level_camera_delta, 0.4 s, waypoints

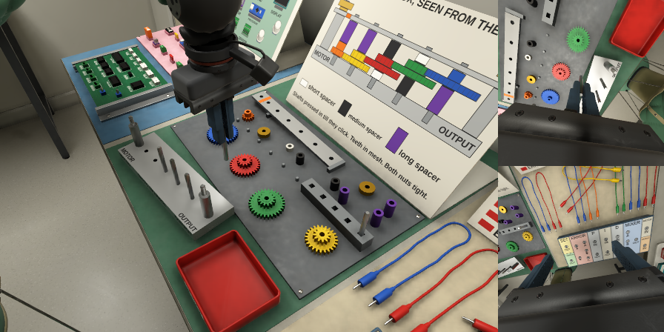R 227 202 84, 0 100 0, 51 0 -86, 110. L -56 348 436, 1 100 0, -76 1 -65, 6. Camera 485, -3 70 72, 100 4 0

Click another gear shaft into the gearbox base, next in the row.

R500500500 L377493558500500501494
